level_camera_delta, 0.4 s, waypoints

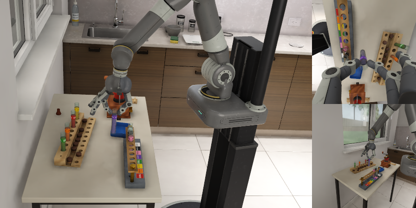R -111 814 1500, -8 100 0, -99 -8 -7, 16, tips 0 -22 175, 30 95 176, 0 18 177, -30 108 170. Base. Camera 1059, 4 45 89, 100 -9 0

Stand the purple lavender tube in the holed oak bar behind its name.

R576513470500500499486t500511496i500500500m500484494r500501499 B500500500
